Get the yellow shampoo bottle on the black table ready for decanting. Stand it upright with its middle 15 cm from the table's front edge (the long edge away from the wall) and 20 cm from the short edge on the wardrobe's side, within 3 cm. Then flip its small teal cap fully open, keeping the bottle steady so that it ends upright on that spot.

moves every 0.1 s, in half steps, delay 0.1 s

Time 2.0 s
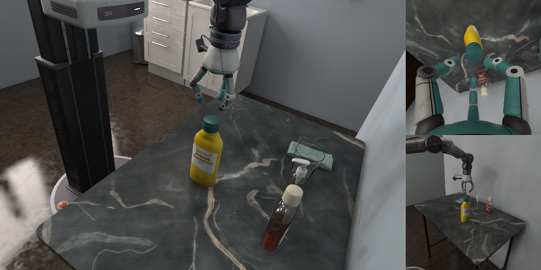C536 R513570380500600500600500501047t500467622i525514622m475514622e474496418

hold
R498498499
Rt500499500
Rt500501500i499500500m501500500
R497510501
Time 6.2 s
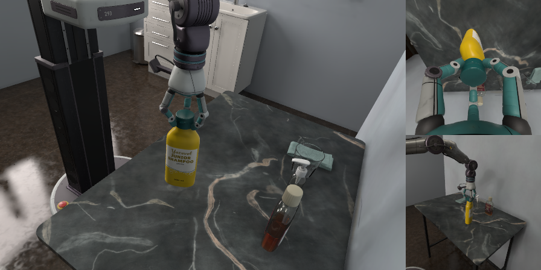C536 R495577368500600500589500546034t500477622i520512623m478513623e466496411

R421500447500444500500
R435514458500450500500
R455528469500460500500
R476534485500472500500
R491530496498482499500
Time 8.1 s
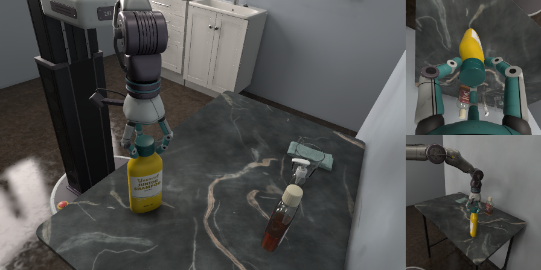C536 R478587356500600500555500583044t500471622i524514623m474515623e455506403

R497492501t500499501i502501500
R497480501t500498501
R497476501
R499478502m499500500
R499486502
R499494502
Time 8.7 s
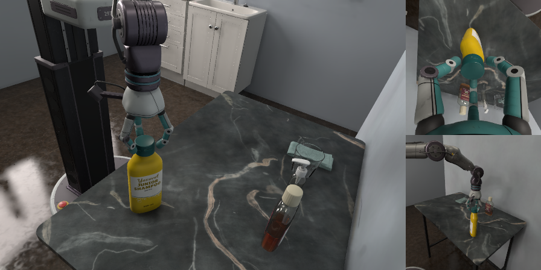C536 R478583356500600500556500583047t500470623i526515623m474515623e455503403

hold
Rt500505500i496498500m504497500
hold
Rt500505500i496498500
Ri496498500m504497500
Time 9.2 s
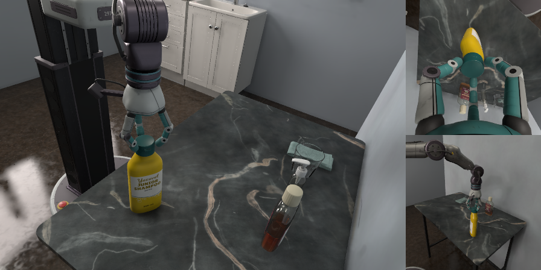C536 R478582356500600500556500583041t500473623i523513623m476514623e455502403

Rt500499500i496498500m502499500
Rt500509497i490494496m511494496
Rt500517493i481489490m520488489
Rt500523490i475486485m527485484
hold
Ri477486486
hold
Rm525485485
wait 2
R497502501
R497508501498500499500
R498510504489500495500
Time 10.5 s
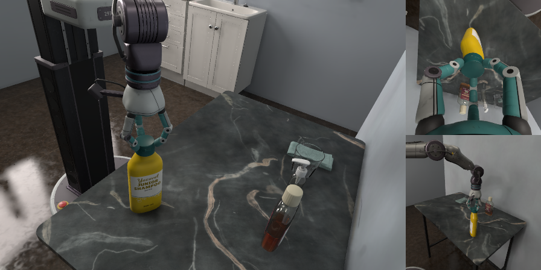C536 R478582356500600500555500583035t500476622i520511622m479512622e455502403

R498508505481500489500t500523489i474485484m528483482
R498506505475500487500t500526487i472483481m531481479
R496504505472500485500t500529484i470482479m534480475
R495500507468500484500m534480475
R496498509464500482500i471483480m534479474
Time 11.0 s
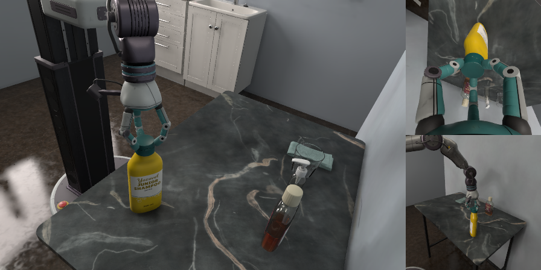C536 R478583356509598482556510582034t500476622i518511620m478512623e454490405

R496498509464500482500m534479475
R494498508464500482500
R494498508464500482500t500528485m534479475
R495498511464500482500m534479474
R495500511464500482500m534479474
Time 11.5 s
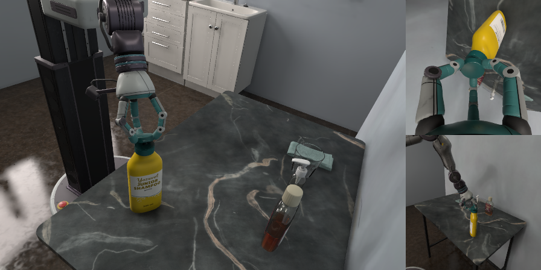C536 R477581358524584452559527576034t500476622i519511621m478512622e452482408

R495500511464500482500i469482478m534479474
R495502511464500482500m534479474
R496502509468500484500m534479474
R497502507481500489500m534479474
Rm534479474
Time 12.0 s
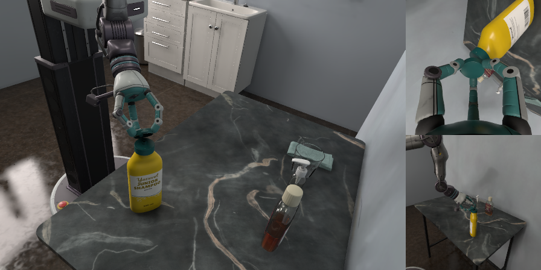C536 R476580360535560428564540565034t500476622i520511622m478512622e454490405

Rm534479474
Rm534479474
Rt500522490i475486485m527483483
R500500500t500508497i491495496m510493496
Rt500499500i501500500m499500500
R500498500t500497500i503502500m498501500
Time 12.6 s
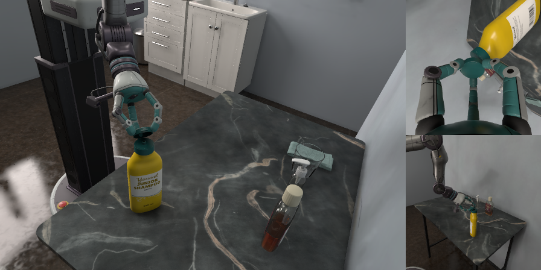C536 R476580360536558427565541564036t500476622i520512622m478513623e454491405

Rt500495500i504502500m496502500
Rt500492500i508504500m494504500
Rt500493501i507504501
Rt500496501
R501500498502500501500m499501500
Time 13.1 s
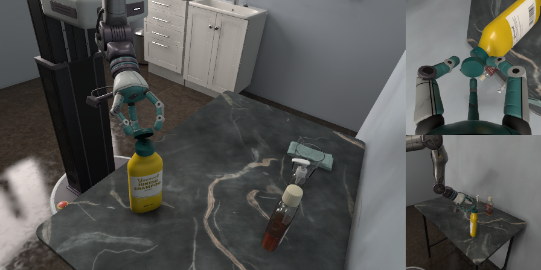C536 R476580360536558427565541564052t500467623i528516623m471516623e454491405

R504500491513500506500
R507500484525500513500
R504500482532500516500
R497502481534500517500
R491502481533500519500
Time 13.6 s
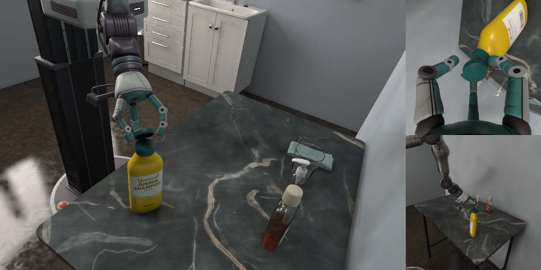C536 R477581357530573439561534571054t500467623i529517623m471517623e453486407

R487500481533500519500
R482496486534502517500
R476492494534502517500
R474482508532500516500
R475474522528500515500
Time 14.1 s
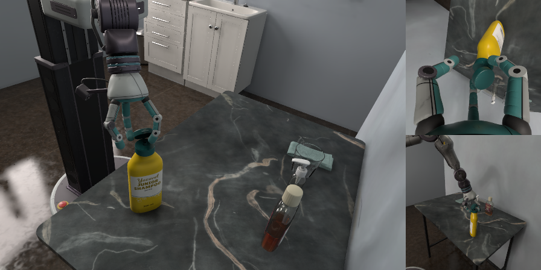C536 R473580354515592464557521579054t500467623i529517623m471517623e450483406

R479476528520500509500
R483484529511500505500
R483492529
R483496528
R486502527
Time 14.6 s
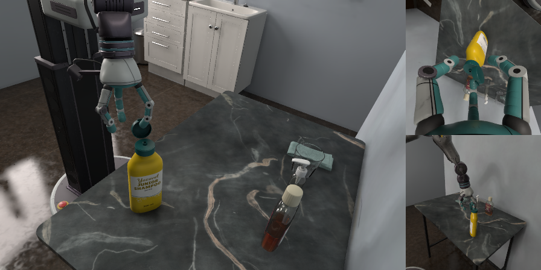C536 R468576361510597476556514581054t500467623i529517623m471517623e448478408

R487508525
R488510521
R491510516
R494508513
R496506509
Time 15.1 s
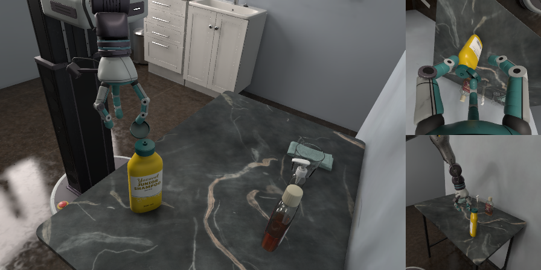C536 R465578367510597476556514581054t500467623i529517623m471517623e447476409

hold
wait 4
R500502500
hold
hold
hold
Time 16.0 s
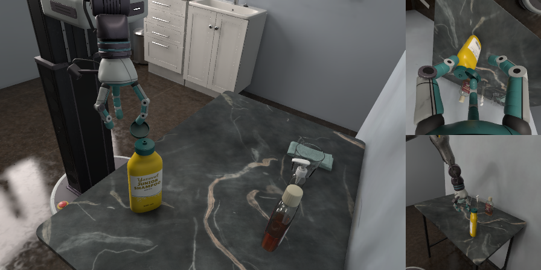C536 R465579368510597476556514581054t500467623i529517623m471517623e448476409

R500488496t500497500i503502500m497502500
R501474492t500494500i505503500m494503500
R501452492t500494500m495503500
R501434494t500495500i504502500m496502500
R500422500t500495500i504503500m496502500
R498422505t500495500i505503500m495503500
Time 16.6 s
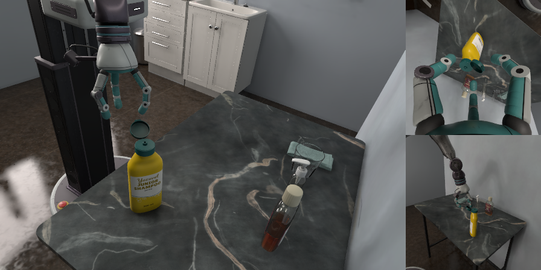C536 R465569366510597476556514581065t500461623i533519623m466520623e446470413

R496434509t500496500
R496450509t500497500
R498472505
hold
hold
